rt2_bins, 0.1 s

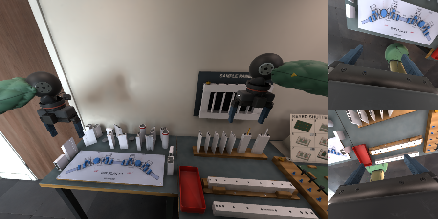R 596 -300 373, 0 0 -100, 0 -100 0, 110. L 519 440 320, 0 0 -100, 0 -100 0, 110. Base. Camera 151 7 640, 89 6 -46, 7 -100 0

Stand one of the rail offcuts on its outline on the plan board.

0 128 128 128 128 128 128 0 130 133 122 128 128 128 93 128 128 128
